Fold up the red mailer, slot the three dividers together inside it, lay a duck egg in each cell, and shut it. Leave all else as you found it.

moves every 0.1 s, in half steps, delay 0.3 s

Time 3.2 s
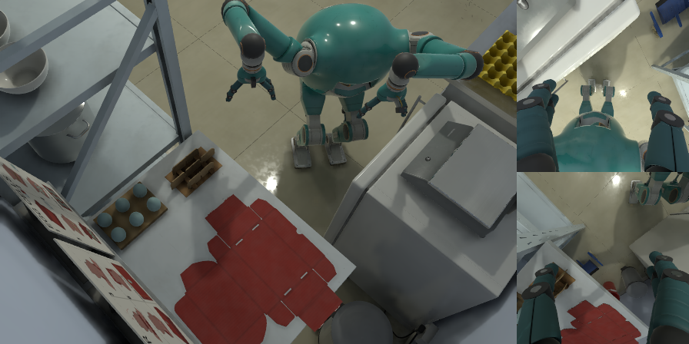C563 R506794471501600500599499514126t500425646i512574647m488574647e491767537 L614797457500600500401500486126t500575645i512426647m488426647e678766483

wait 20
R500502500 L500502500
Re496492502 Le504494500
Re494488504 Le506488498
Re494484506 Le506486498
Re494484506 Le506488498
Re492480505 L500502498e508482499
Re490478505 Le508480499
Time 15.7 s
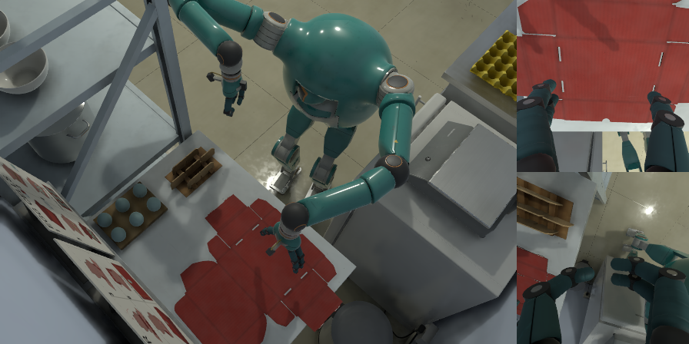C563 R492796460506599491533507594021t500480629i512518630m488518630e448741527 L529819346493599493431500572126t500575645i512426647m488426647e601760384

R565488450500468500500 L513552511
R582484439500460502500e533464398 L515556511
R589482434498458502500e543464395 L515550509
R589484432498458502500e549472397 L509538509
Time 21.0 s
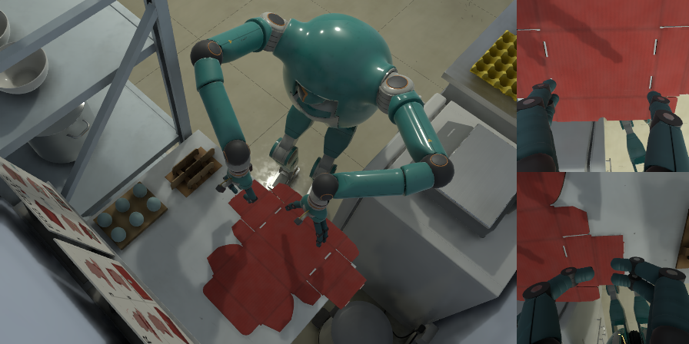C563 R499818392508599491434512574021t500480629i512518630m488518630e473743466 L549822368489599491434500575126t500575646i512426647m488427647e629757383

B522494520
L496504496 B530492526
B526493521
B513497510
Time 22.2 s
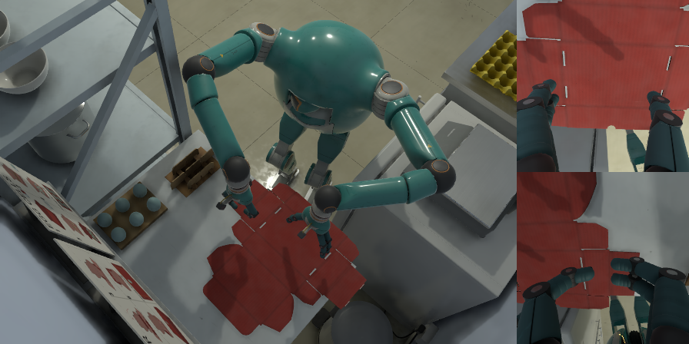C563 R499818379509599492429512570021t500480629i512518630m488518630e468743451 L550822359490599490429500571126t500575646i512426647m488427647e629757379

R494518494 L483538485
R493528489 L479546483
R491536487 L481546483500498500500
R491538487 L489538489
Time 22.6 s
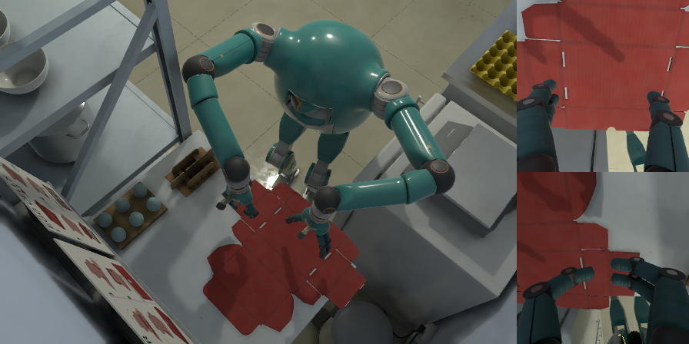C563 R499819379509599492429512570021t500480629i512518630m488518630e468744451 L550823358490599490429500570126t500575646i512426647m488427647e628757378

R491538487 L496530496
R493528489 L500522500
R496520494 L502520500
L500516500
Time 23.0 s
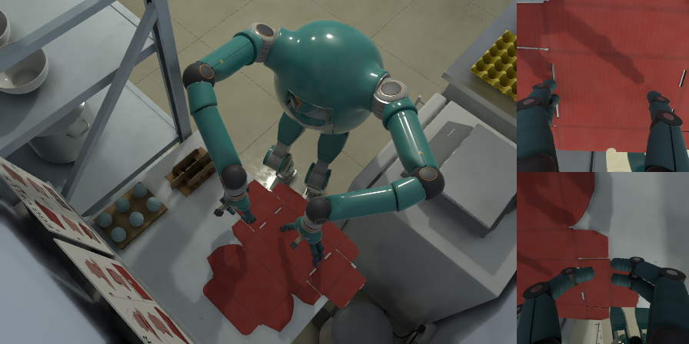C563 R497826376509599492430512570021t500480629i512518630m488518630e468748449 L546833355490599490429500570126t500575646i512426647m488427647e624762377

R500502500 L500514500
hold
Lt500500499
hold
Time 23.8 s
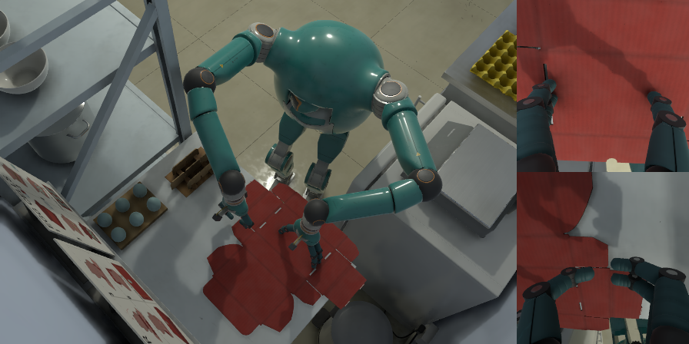C563 R496830375509599492430512570021t500480629i512518630m488518630e468751447 L546837355490599489428501570126t500575645i512426647m488425646e623764376

R501534492 Lm500503502
R500530494
R498524498 Lm500504502
R500516498
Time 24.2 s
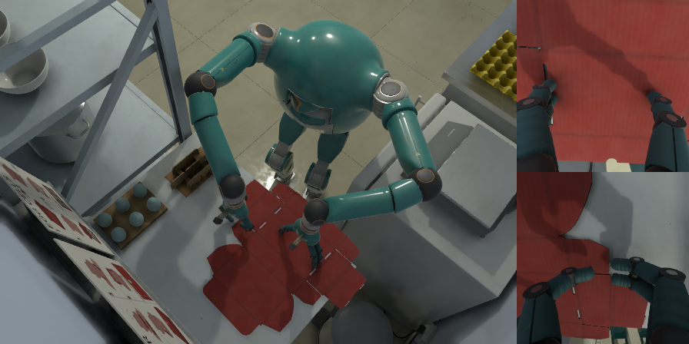C563 R496836374509599492429512569021t500480629i512518630m488518630e469754446 L546837355490599489428501570126t500575645i512426647m488425646e623764376

R502514496
R507512490
R511512487t500500501
R515512485i500501501m500501502 Lm500504502
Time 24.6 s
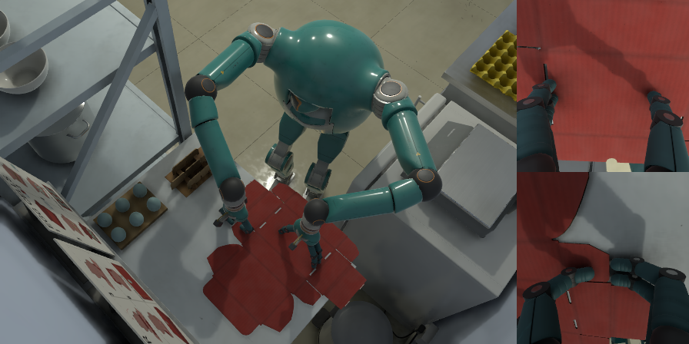C563 R496840374508599491429512569020t500481629i512518630m488518630e469757445 L546837355490599489428501570126t500575646i512426647m488425646e623764376

R519510481 Lm500505502
R517502485t500501500m500499501
R513494489t500503499i500496500m500496500 Lt500501499
R513484491i500495499m500495499 Lm500507502
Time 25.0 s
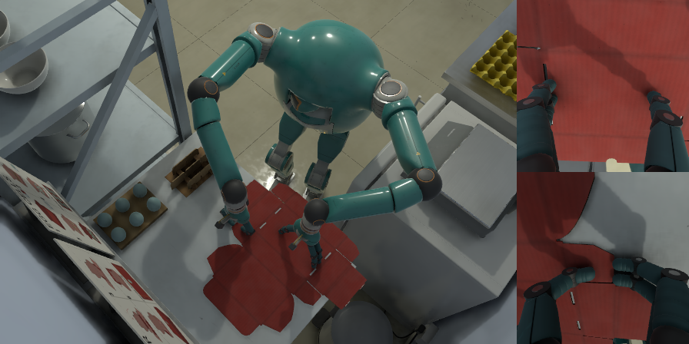C563 R497840372508599492429511570022t500481629i512521630m488520630e471758444 L546837355490599489428501570126t500575646i512426647m488424646e623764376

R515474489t500502499i500494498 Lm500508502
R519466485496500498500
R523464481494500496500e512480499 Lm500509503
R528464478494498494500t500501499i500493497m500493497 Lm500511504
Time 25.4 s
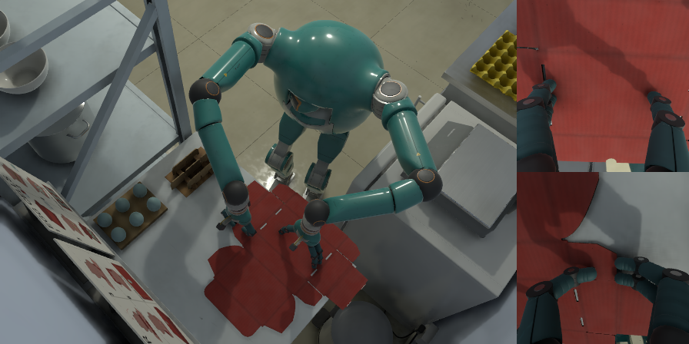C563 R499837371508599492429511570022t500484628i512523632m488523632e472758443 L546837354490599489428500569126t500575645i512426647m488423645e623764376

R532470474495498492500
R536476470493500491500t500499500i500497499m500492498 Lm500513505
R538484466493500491500t500499500
R543496463491500489500 Lt500500501m500514506
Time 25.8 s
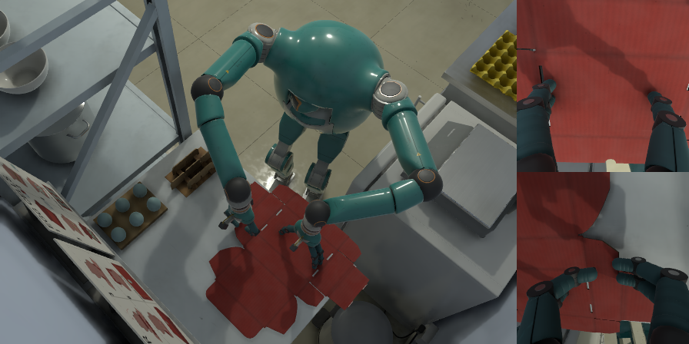C563 R502830368511599489429515569021t500485628i512518630m488526632e474754443 L546837354490599490428500569126t500575645i512426647m488422644e624765376

R541508463491500489500t500501500m500493501 Lm500515506
R536520468493500491500
R532526472493500491500t500502500i500503503m500499503 Lm500515505
R528530474493500491500t500496502i500506505m500504505 Lt500499500m500516505
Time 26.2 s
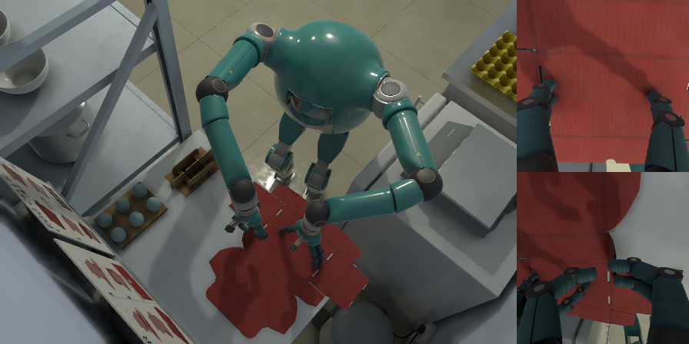C563 R509824361517597483430524567015t500484628i512513627m488518627e477754441 L546837354490599489428500569126t500576645i512426647m488423645e624765376

R522522475493502491500i500505503m500502502 L498516504502502500500
R517528483492500493500
R511532487492500493500i500501500 Lm500517505
R507530490494500494500 Lt500498501m500517506
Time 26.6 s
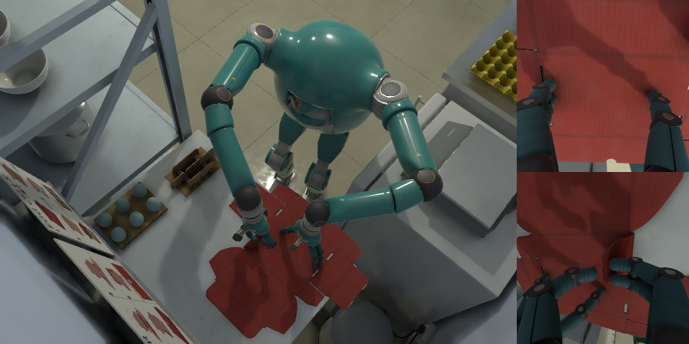C563 R515828355522595478432531566017t500483629i512517630m488517630e481759438 L546837354490599489428501569126t500576645i512426647m488424646e623764376

R504526494496500496500i500499500
R502526498i500499500 Lm500518506
R502524498 Lt500497501
R500516498 L498516504m500519506
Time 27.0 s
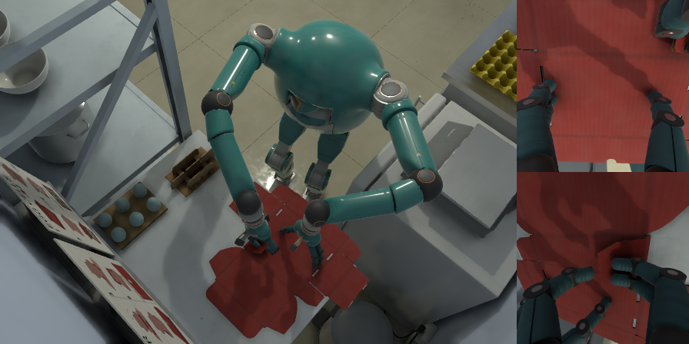C563 R518834353526593474433537565021t500480630i512519631m488518630e481764437 L546837354490599489428501570126t500576645i512426647m488424646e623764376

Rm500502501
Lm500519506
Rm500502502
R500510498t500497500i500505501m500507502 Lm500520506
R498502500i500506501m500508502
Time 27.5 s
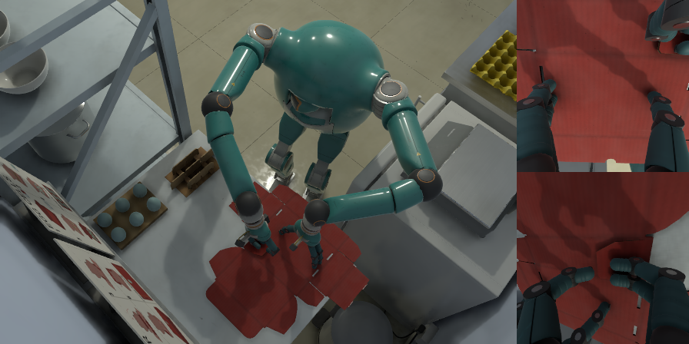C563 R518836353526593474433537565020t500480630i512517630m488517629e480765437 L546837354490599489428501570126t500575645i512426647m488424646e623764376

R496488502502500500500i500507502m500509503
R489468507504500504500m500508503 Lt500497501m500520506
R483450513506500506500i500501500
R472440524i500499499e481450519 Lm500521505
R466438536502502500500m500498499
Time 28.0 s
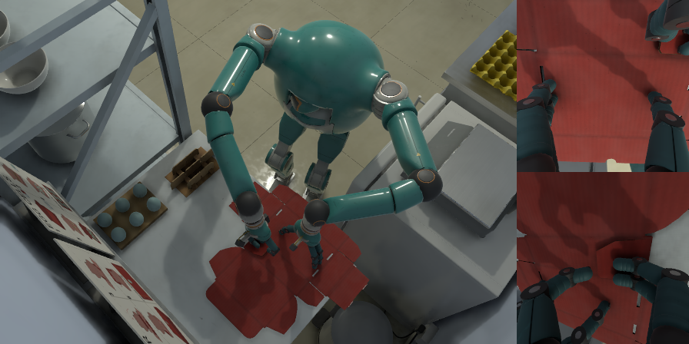C563 R517835353526593475433536565027t500478630i512522631m488522631e480765437 L546837354491599489428501570126t500576645i512426647m488425646e623764376

R476438557500508500500m500496499 Lt500496502
R499448576498518502500i500499500 L498512504
R533466584494536504500m500497499 L500496504m500520506
R558486586494550506500e527396544 L498482506
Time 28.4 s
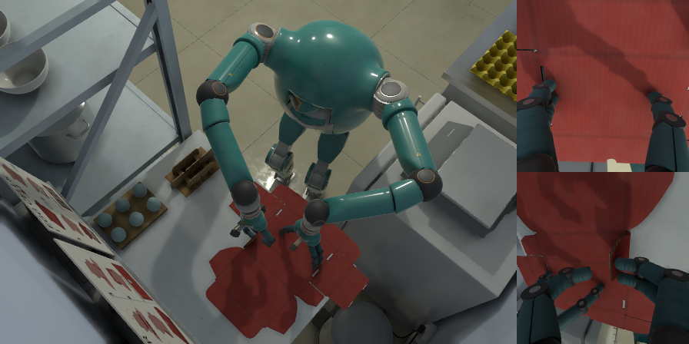C563 R513823358523594476433533566030t500477630i512523631m488526632e476755442 L546837354491599489428501570126t500576645i512426647m488426646e623764376

R569498583492554503500 L483482511504500498500
R569500581490554501500 L469488518506500494500t500502499m500496499
R565506576488552499500 L458496523509500491500m500485496
R568510569486550499500e625424520 L456498523509500491500m500483495e438496500
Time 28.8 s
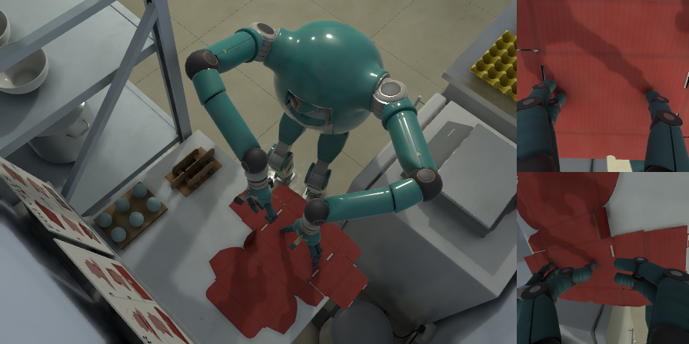C563 R518815375513594468450534579028t500477630i512522631m488522631e473735453 L546835355491599490429501570123t500573647i512426647m488440651e623763376

R571522551486550497500e632454505 L461500521509500491500
R575538523484550497500e614500475 L467500518507500492500
R580552501480550495500e591542450 L475504514504500494500
R587560486476550492500e580572435 L486514507
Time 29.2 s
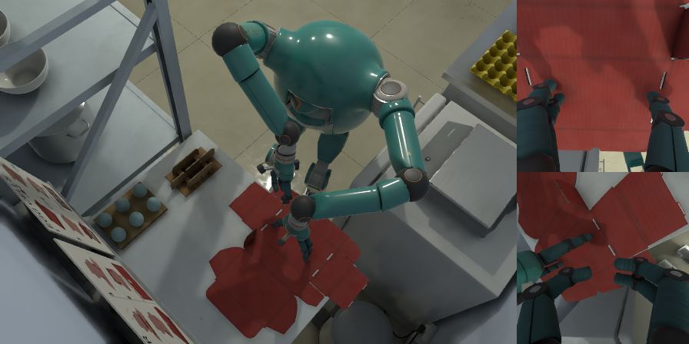C563 R533816391498590457482542589028t500477630i512522631m488522631e494716458 L538833359497600495429501570126t500574646i512426647m488432649e612763376

R583560481474548492500e570588434 L496524502
R563544484478536495500e551578449 L500522500m500499500
R541528491486522495500e528554468 L500518500
R518514497494510496500e513528485 L500514500
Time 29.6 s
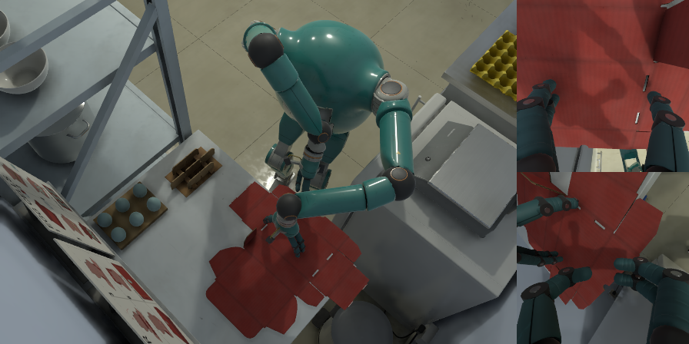C563 R550826393482584448515554583028t500477630i512522631m488522631e516723450 L533834362501600499429502570126t500575645i512426647m488427647e605764377

R502506500498504498500 L500516500
hold
Lm500501500
hold
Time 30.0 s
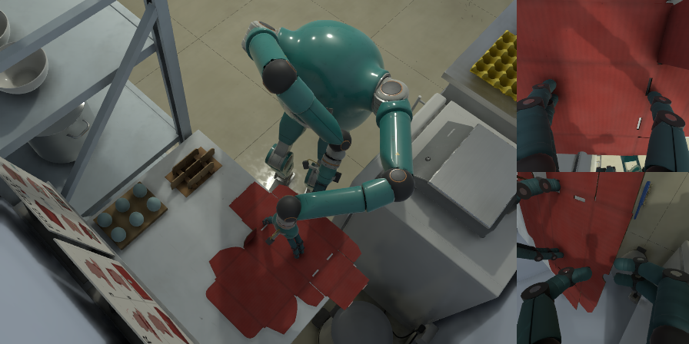C563 R559832391474579444532562572028t500477630i512522631m488522631e524735442 L533837362500600499429501570126t500575645i512426647m488425647e605765376

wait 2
Lm500502501
R498500498 Lt500499501
R498500496 Li500501501
hold
Li500502501
Lm500503501
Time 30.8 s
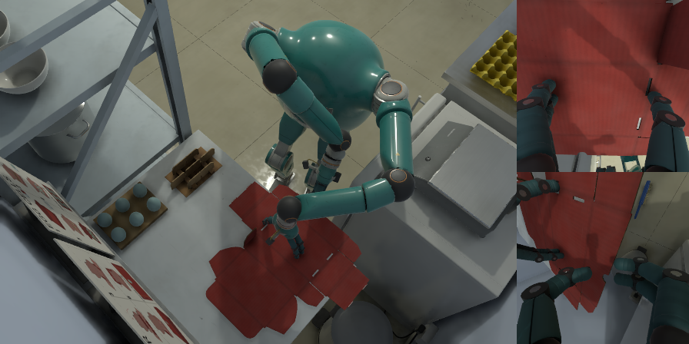C563 R559832391474579444533562572028t500477630i512522631m488522631e524735442 L532837362500600499429500570126t500575645i512425646m488425646e605765376

Li500502500
R502510494500498500500e495514492
R507522486500496500500e487536479 L502518500
R505532486500496500500e491542477
R501536492
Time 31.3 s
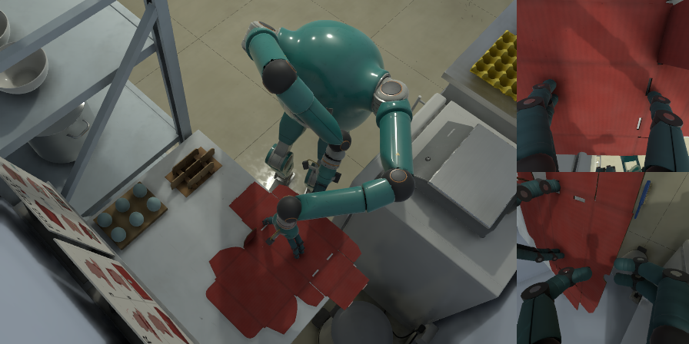C563 R559832390474579444532562572028t500477630i512522631m488522631e524735442 L533837362500600499429501570126t500576646i512426646m488426646e605765376

R496532494
R492524493 Lt500498500
R489516487
R483506481 Lt500497501
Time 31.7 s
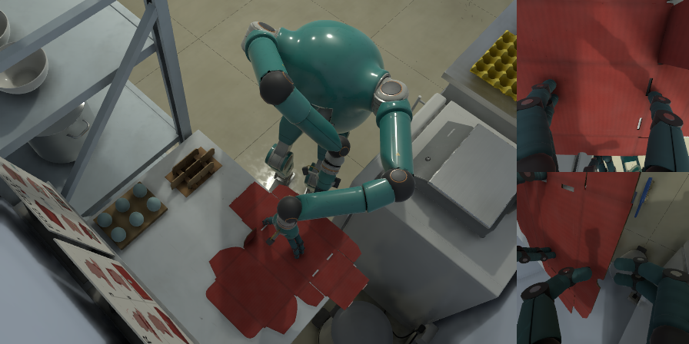C563 R560839388475579443531562572028t500477630i512522631m488522631e522742438 L533837362500600499429500570126t500576645i512426646m488426646e605765376

R481500481 Li500502501
R483498481 Lm500503502
R487492487502502500500 L500516500500498496500
R492484493502506500500 L500516500500496496500
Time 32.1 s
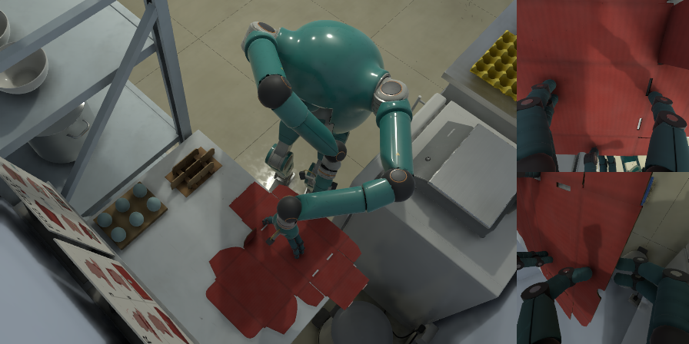C563 R557842385475578443531562572028t500477630i512522631m488522631e521745437 L533837362500600499429501570126t500576645i512426646m488426646e605765376

R496476498500512500500 Lt500497502
R498474498498516500500 L502518500498496498500m500504501
R496472496500516498500 Lt500497501
R492470493502518498500 Lt500496501i500502501
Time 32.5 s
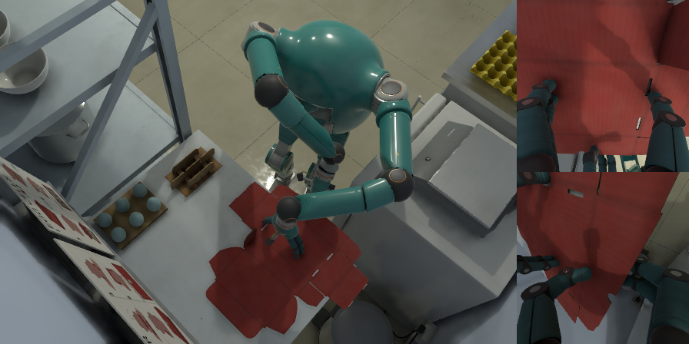C563 R555839383474579445533561572028t500477630i512522631m488522631e519744437 L532837362500600499428501570126t500576645i512426646m488425647e604765376

R489468489504520498500i500497498e502486506
R487470487504518498500 L502520500i500502502
R485472485504518498500i500495497m500496498 L502522500502498494500t500496502m500505502
R479476481504520496500i500493497 L502524500505498492500
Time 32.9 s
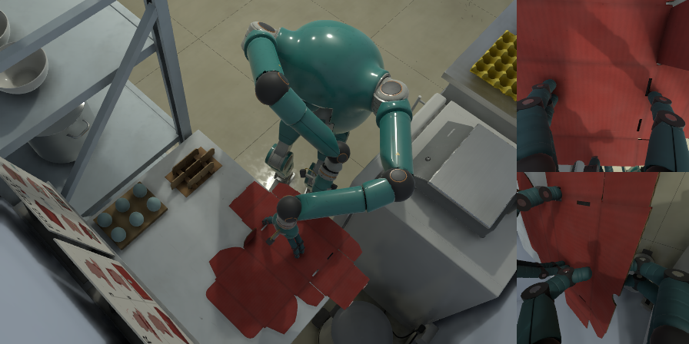C563 R554834383467580449543560567030t500477630i512525632m488524632e519742438 L532837362500600499428500569126t500576645i512426646m488425646e605765376

R478478476504518496500i500492496m500495498 L502524498509498489500m500506502
R476482474504514496500 L500522498511498485500t500496502i500502500
R474486474506508494500i500492497m500495499 L500520498513498483500m500506502
R472490472506504494500i500492497m500495499 L500520498515498483500
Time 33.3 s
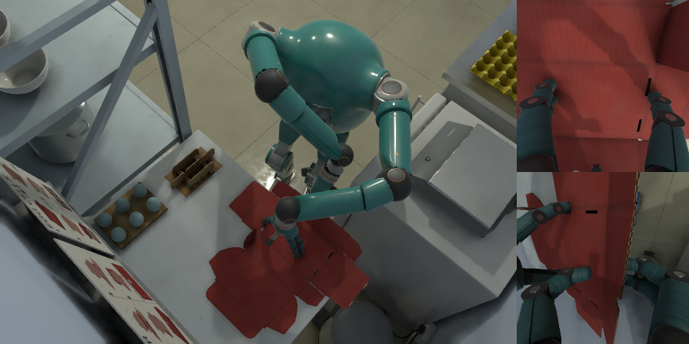C563 R551829381463582457553557563031t500477630i512525632m488524631e519741438 L532836362502600502428500569126t500576645i512426647m488425646e603765377

R472494470506502494500m500495499 L500518498515498481500
R470500468506500494500 L500518498517498481500t500496502m500502502
R468504466506500494500i500493497 L500518496517498481500m500499500
R468510468506500494500i500493497 L500518496517498481500m500497499
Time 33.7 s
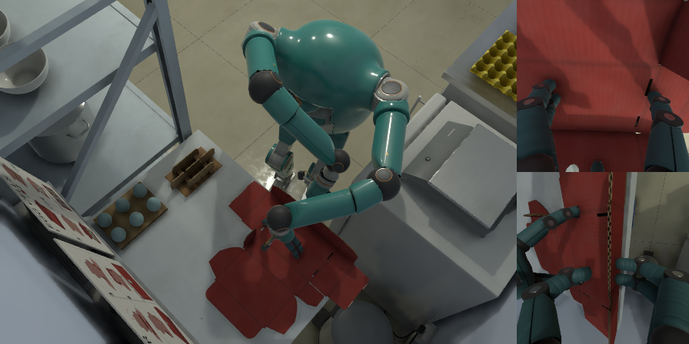C563 R547826377464585462558552562029t500477630i512523631m488523630e515741438 L532836362512599512428501569126t500575646i512425646m488429647e596767378

R472516470506500494500 L502514498513498487500i500504501m500497498
R474520472504500496500i500497500m500497500 L504514500507498492500t500497501m500497499
R479522477504500498500i500500501 Lt500498500i500505502
R483524481504500498500i500504502 Li500505502
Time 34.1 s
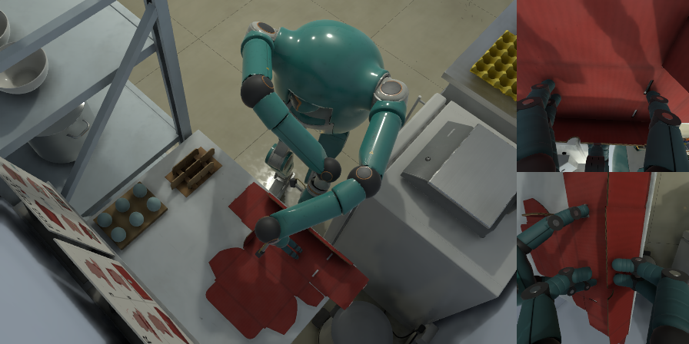C563 R541827371469589467561546565025t500477630i512518628m488521630e509745436 L531836362524594523428502569126t500574647i512424646m488428648e584771381

R483524483504500496500i500505503m500497501 L504514500
R483526485504500494500i500507504 Li500506503
R485524487504500496500i500508505 Li500507503
Ri500509506m500498503
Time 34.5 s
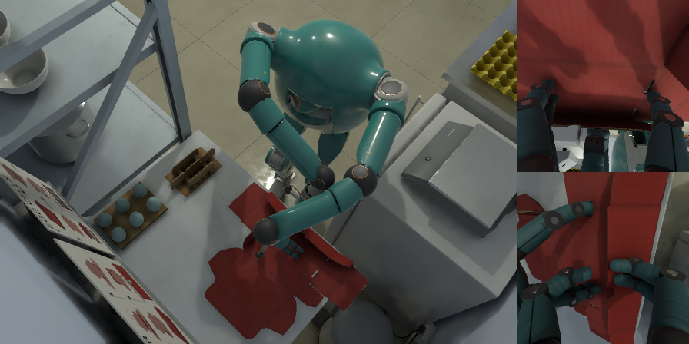C563 R538830368471591469562542566024t500477630i512517627m488521629e507749435 L531836362525594524427502569126t500575646i512424646m488426647e582772382

Ri500509506 Lt500498501
Ri500510506 Li500508503
Ri500511507
Ri500511507m500497504e514494501 Li500508503
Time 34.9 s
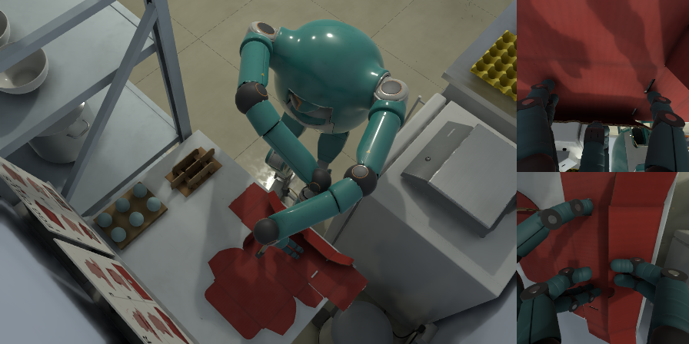C563 R538831367474592472563538568026t500477630i512518627m488522629e505751434 L531836362525594524427502569126t500575645i512424646m488426647e582772382

Ri500511507e530478506 Li500509504
R486522493i500512507m500497504e544472507
Ri500512507e548474509 Li500509503
R484522493502502504500i500512507e551480509
Re549484511 Li500509503
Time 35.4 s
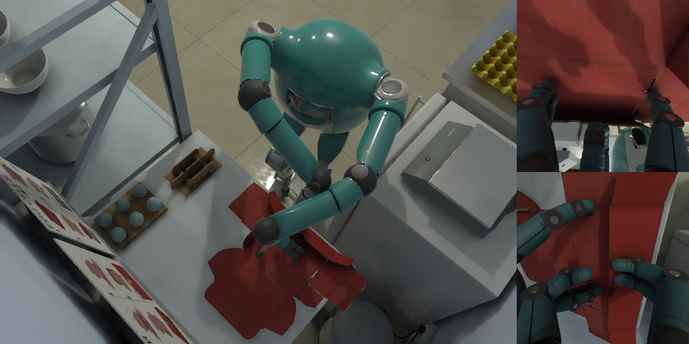C563 R538830367474592471563538568027t500477630i512520629m488522630e508747435 L531836362525594524427502569126t500575645i512425646m488426647e582772382

Ri500512506m500499503e551486511 Li500509503
R482524493i500511506e551490511
Re549496511 Li500510503
R484518497t500492500i500519505m500506503
